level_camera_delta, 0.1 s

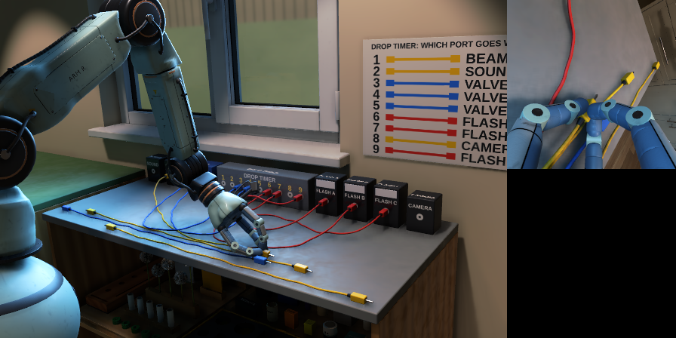R -9 464 1034, 65 64 -41, -20 -38 -90, 3, tips 0 -12 145, 3 2 141, -9 9 145. Base. Camera 484, -2 27 96, 100 6 0

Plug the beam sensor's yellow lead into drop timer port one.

R495480508500497500497t500515492i489494492m518486487 B500500500
